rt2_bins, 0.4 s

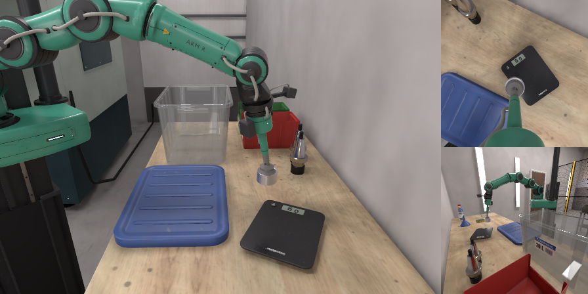R 520 462 149, 5 25 -97, 97 -24 -2, 0. Camera 876 -79 489, -64 66 -39, 72 69 0

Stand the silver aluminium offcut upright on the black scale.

0 162 117 67 128 125 126 255
